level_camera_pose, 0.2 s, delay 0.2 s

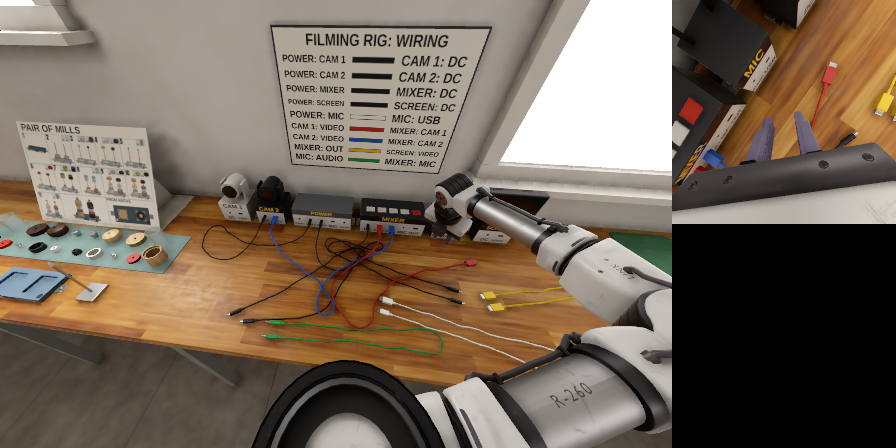R 331 515 469, 27 94 22, 65 -1 -76, 29. Base. Camera 1460, 0 70 72, 100 0 0
R583629367527594522565499424029 B500500500

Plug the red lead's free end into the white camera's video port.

R607628362534594509529499404029
